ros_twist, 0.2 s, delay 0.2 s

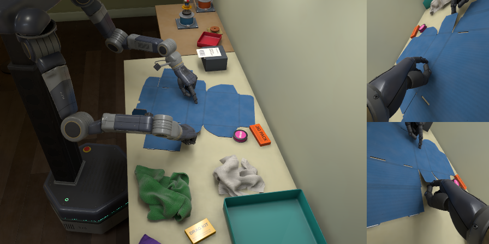R 558 -249 12, 2 2 -100, 59 81 3, 0, tips 32 78 94, 27 105 124, 5 40 64, -10 38 59, -22 38 54. L 543 71 4, 5 -4 -100, -83 55 -7, 0, tips 33 -78 95, 30 -113 120, 6 -40 64, -10 -38 59, -22 -37 54. Base. Camera 652 -1177 1034, -7 72 -69, 99 10 0

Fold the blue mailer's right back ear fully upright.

right_twist: {linear: {x: 0.007, y: 0.024, z: 0.006}, angular: {x: 0.55, y: -0.41, z: 0.02}}
right_gripper: {position: 0.000}
right_thumb: {thumb_x: 0.000, thumb_y: 0.000, thumb_z: 0.000}
right_index: {index_x: 0.002, index_y: 0.006, index_z: -0.005}
right_middle: {middle_x: 0.000, middle_y: 0.000, middle_z: 0.000}
right_ring: {ring_x: 0.000, ring_y: 0.000, ring_z: 0.000}
right_little: {little_x: 0.000, little_y: 0.000, little_z: 0.000}
left_twist: {linear: {x: 0.000, y: 0.000, z: 0.000}, angular: {x: 0.00, y: 0.00, z: 0.00}}
left_gripper: {position: 0.000}
left_thumb: {thumb_x: 0.000, thumb_y: 0.000, thumb_z: 0.000}
left_index: {index_x: -0.003, index_y: 0.009, index_z: 0.005}
left_middle: {middle_x: 0.000, middle_y: 0.000, middle_z: 0.000}
left_ring: {ring_x: 0.000, ring_y: 0.000, ring_z: 0.000}
left_little: {little_x: 0.000, little_y: 0.000, little_z: 0.000}
cmd_vel: {linear: {x: 0.000, y: 0.000}, angular: {z: 0.00}}
